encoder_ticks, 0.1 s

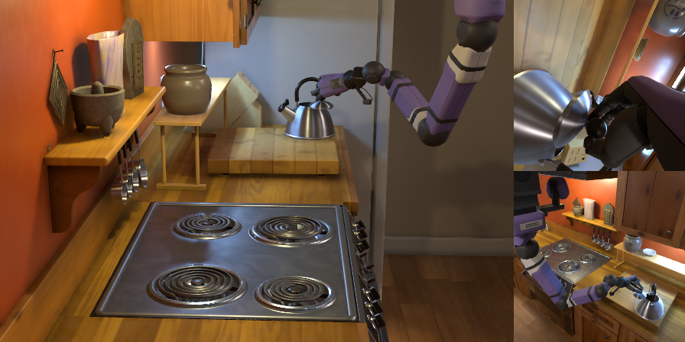R joints 60 22 106 -53 -50 -47, 440 -459 219, 36 -84 -41, 90 42 -7, 19, tips 15 27 122, 24 61 122, 6 61 123, -8 28 65, -17 31 56. Torso joints 537. Base. Camera 445 2473 809, 7 -96 -28, -100 -7 0
2733,2293,3255,1445,1480,1515,19,15,27,122,24,61,122,6,61,123,-8,28,65,-17,31,56,537,0,0,2048

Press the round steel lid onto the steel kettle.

2718,2323,3200,1490,1487,1474,4,17,50,114,22,49,119,5,50,118,-8,29,64,-17,31,57,537,0,0,2048
